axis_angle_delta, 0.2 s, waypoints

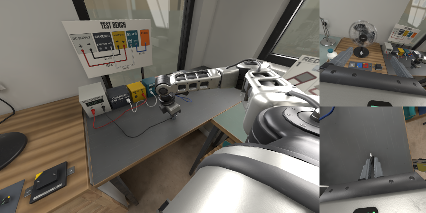R 363 -348 15, -6 -30 -95, -98 19 1, 10. L 209 368 437, 92 -26 -29, -27 -96 2, 110. Base. Head -39 41. Camera 106 -53 420, 59 -47 -66, -63 -78 0

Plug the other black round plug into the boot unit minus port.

right position: 0.3 0.1 2.1; rotation: 0.13 -0.13 0.98 1.5; gripper: 0.0
base: 0.0 0.0 0.0
head: 0.1 -0.1
